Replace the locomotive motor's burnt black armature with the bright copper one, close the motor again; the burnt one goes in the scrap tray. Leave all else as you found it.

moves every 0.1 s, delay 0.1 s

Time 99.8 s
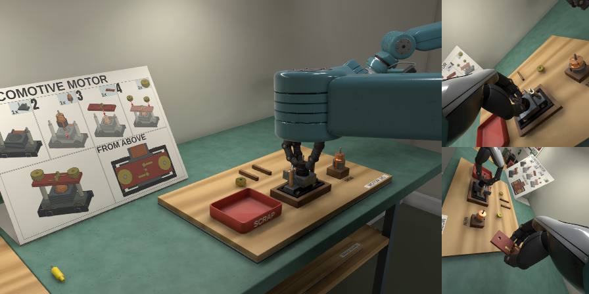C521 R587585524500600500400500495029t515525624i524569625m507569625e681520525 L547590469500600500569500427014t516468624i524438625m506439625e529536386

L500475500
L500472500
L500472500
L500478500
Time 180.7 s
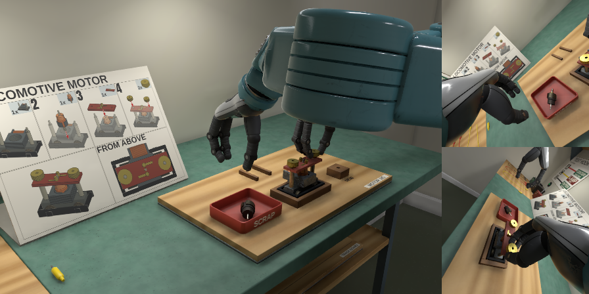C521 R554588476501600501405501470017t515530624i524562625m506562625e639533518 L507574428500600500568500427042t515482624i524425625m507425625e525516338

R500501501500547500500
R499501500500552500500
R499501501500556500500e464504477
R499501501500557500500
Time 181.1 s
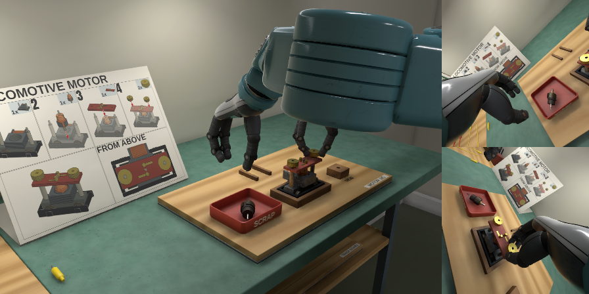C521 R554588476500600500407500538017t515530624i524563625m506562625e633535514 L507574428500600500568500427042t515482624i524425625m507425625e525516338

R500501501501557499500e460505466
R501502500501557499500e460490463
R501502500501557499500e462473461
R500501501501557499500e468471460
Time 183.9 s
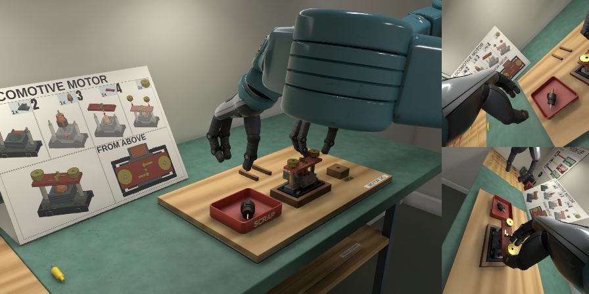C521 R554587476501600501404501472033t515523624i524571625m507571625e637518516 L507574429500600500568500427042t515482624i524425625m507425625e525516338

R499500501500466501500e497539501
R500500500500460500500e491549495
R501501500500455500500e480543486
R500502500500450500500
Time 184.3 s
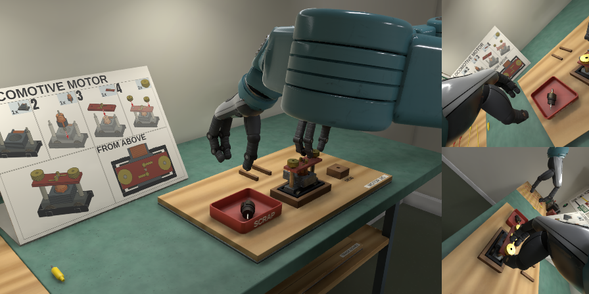C521 R553587476500600500431500428033t515523624i524571625m507571625e636533516 L507574429500600500568500427042t515482624i524425625m507425625e525516338

R500501500501446500500t500502500m500499500
R500501499501452500500t500506500i500496500m500495500
R500502499501463500500m500495500
R500501500501478500500t500505500i500496500m500495500
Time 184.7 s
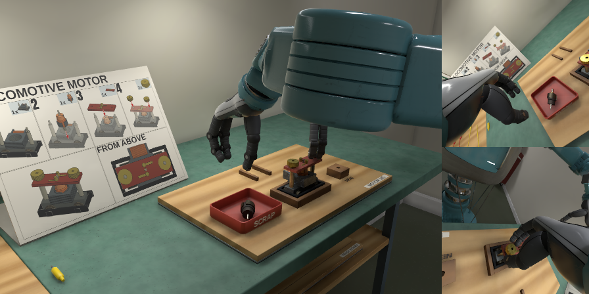C521 R554588476500600499504499400027t515526624i524569625m507568625e618539501 L507574429500600500569500427042t515482624i524425625m507425625e525516338

Rt500502500i500495500m500495500
Rt500499500
Rt500503499i500500499m500499499
Rt500510497i500499499m500497498
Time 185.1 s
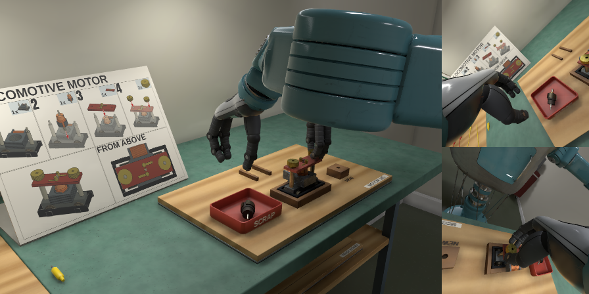C521 R554588476500600499517499401021t515527625i524564625m507564626e616539499 L507574429500600500568500427042t515482624i524425625m507425625e525516338

R499501501501508500500
R500501500500520500500i500498500m500496499e516501518
R500501500500535500500t501508498i499497499m499495498
R500501500500548500500t501510498i499496499m499494498
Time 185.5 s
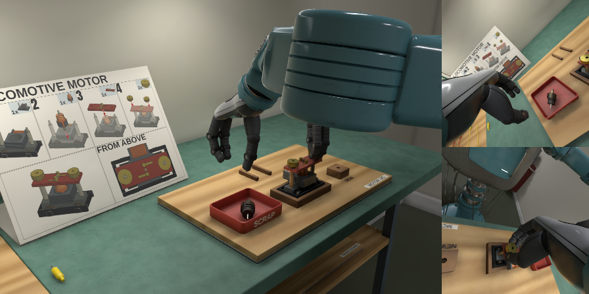C521 R553588476500600500496500400018t515530624i524564625m507563625e623539506 L507574429500600500568500427042t515482624i524425625m507425625e525516338

R500501500500551500500t502512497i499495499e541497530
R500500500499548500500t502514496i499494499m500494498
R500500500499545501500t502516495i499493498m500493497
R500501500499543501500t502517495i499492498
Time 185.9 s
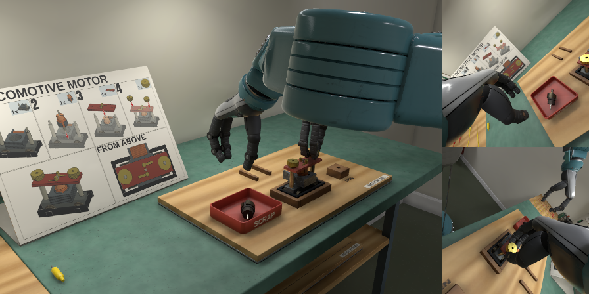C521 R554588476501600501431501428017t515531624i524564625m506562625e637536517 L507574429500600500568500427042t515482624i524425625m507425625e525516338

R500501499499541500500m500493497
R500500499499541500500e503496502
R500501499500543500500
R499501500500544500500
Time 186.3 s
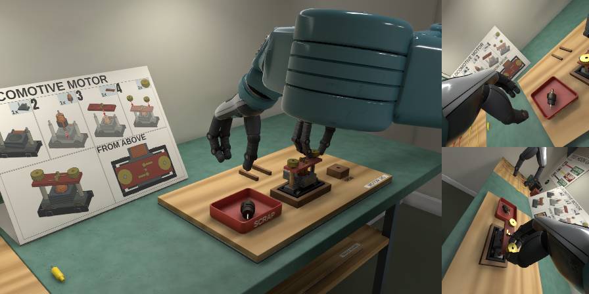C521 R554588476500600500404500474017t515531624i524563625m506562624e640533518 L507574429500600500568500427042t515482624i524425625m507425625e525516338

R499501500500548500500
R499501500500554500500
R499501500500557500500e462505474
R499501500500558500500
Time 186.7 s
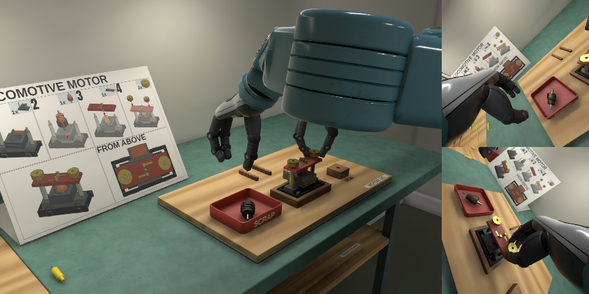C521 R554588476500600500410500543017t515531624i524563625m506562624e632536514 L507574429500600500568500427042t515482624i524425625m507425625e525516338

R499501500501558499500e459501464
R499501499500557498500e460484462
R500501500501557498500e463470460
R500501501501558499500e468475459
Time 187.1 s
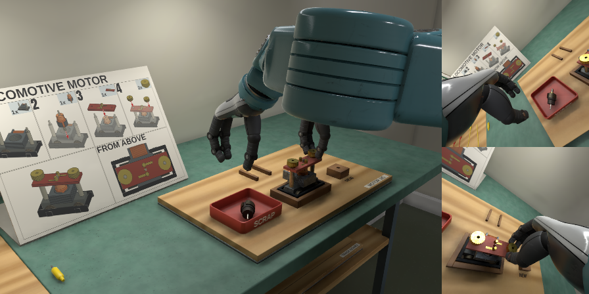C521 R553588476500600499483501598017t514531624i524563625m506563625e612530495 L507574429500600500568500427042t515482624i524425625m507425625e525516338

R500500501501558499500
R500500501500557499500e479505463
R501501500500547499500t504517495i498492497e484500469
R501501499500535499500t504514496i498493498m500494498e490497476
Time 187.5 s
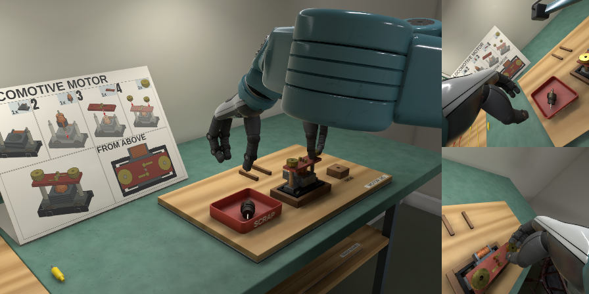C521 R553588476499600500561500579017t514531624i524563625m506562624e603529480 L507574429500600500569500427042t515482624i524425625m507425625e525516338

R501500500500520499500t501506498i499497499m500498499
Rt499500500i501500500m500501500
R501499500500492500500t499499500i501501500
R500497500500478500500t500499500i500502500m500502500
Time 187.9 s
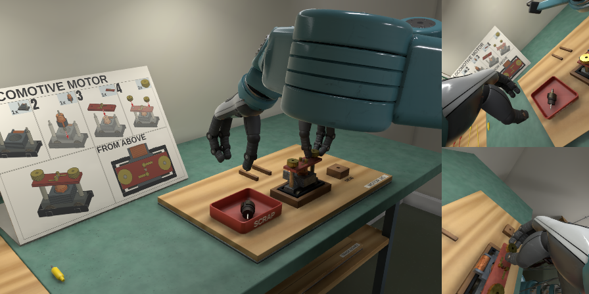C521 R553588476500600500579500562019t514529624i524563625m506563625e601529477 L507574429500600500568500427042t515482624i524425625m507425625e525516338

R500498501499463500500t500499500i500503500m500502500e510497524
R500499500499451500500t500496500i500505500m500505500
R500499500500446500500t501495500i500505500m500505500
R501499500500444500500m500504500e522481532
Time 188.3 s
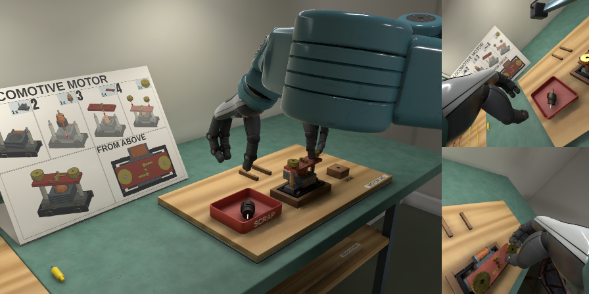C521 R553588476500600500538500592025t514527624i524567625m506566625e606527486 L507574429500600500568500427042t515482624i524425625m507425625e525516338

R501500499500444499500
R501500499500444500500
R500501500499444500500
R500500500499444500500i500501500
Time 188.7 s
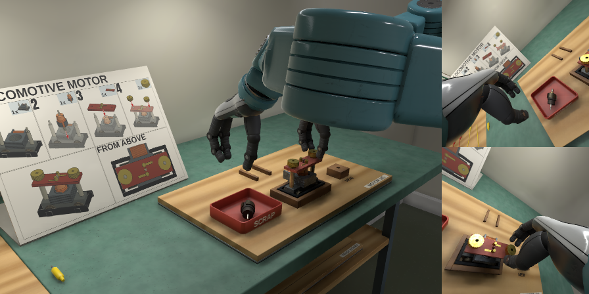C521 R553588476500600500447500585032t515523624i524570625m506570625e620520504 L507574429500600500568500427042t515482624i524425625m507425625e526516338

R500500500499444500500e537497529
R501500500499445500500
R501500500499451500500
R500500501499458500500
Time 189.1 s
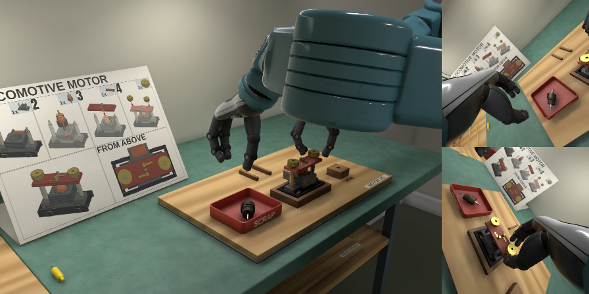C521 R554588476501600500404500527033t515523624i524571625m506570625e632519513 L507574429500600500568500427042t515482624i524425625m507425625e525516338

R499500501499462500500
R498499501499465500500
R498499501500466500500
R499500500500467501500e499525502
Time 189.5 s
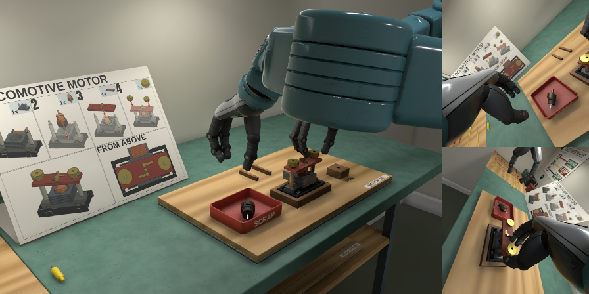C521 R554588476501600500405501469033t515523624i524571625m506570625e637519517 L507574429500600500568500427042t515482624i524425625m507425625e525516338

R500501500500464500500e495541499
R500501501500458500500e487549492
R500501501500454500500e476538483
R500502500500449500500
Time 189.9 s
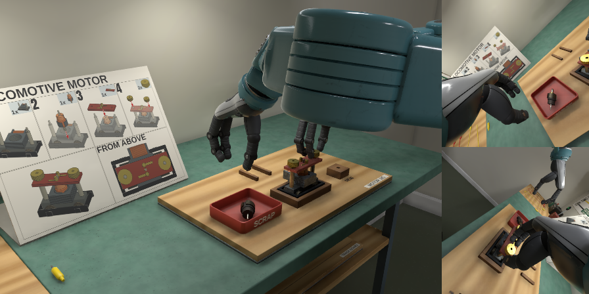C521 R554588476500600500442500419033t515523624i524571625m506570625e632538514 L507574429500600500568500427042t515482624i524425625m507425625e525516338

R500501499500447500500t500503500i500499500m500498500
R500501499501455500500t500505500i500493500m500496500
R500502499501467500500i500491500
R500501500501482500500t500504500i500496500m500496500
